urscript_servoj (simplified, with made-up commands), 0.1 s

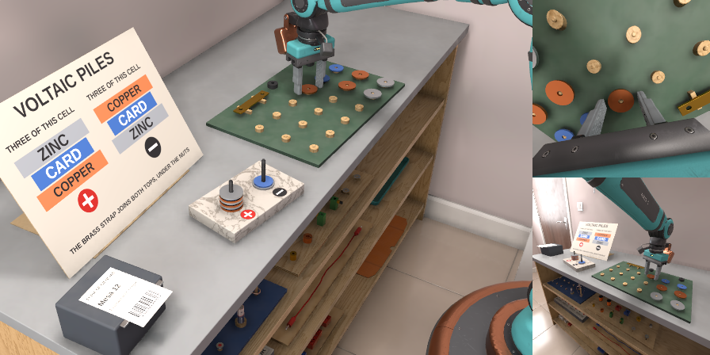R joints -2 15 97 0 68 10, 789 23 30, 0 0 -100, 14 99 0, 55. Camera -182 1039 775, 60 -54 -59, -67 -75 1
servoj([-0.0310, 0.2667, 1.6885, 0.0018, 1.1830, 0.1728])
rq_move(127)

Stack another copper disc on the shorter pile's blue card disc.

rq_move(220)
